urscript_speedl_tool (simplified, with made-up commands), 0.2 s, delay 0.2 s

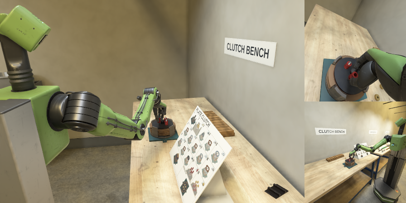R 17 531 1244, 0 100 1, 51 -1 86, 11, tips 15 33 124, 24 59 125, 7 59 125, -10 43 56. Base. Camera 646, -2 32 95, 100 5 0

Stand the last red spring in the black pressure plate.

speedl(in_tool([0.002, -0.002, 0.044, 0.00, 0.00, 0.00]), a=5)
rq_move(255)
set_thumb([0.000, 0.000, 0.000])
set_index([0.000, 0.000, 0.000])
set_middle([0.000, 0.000, 0.000])
set_ring([0.000, 0.000, 0.000])
set_base([0.000, 0.000, 0.00])
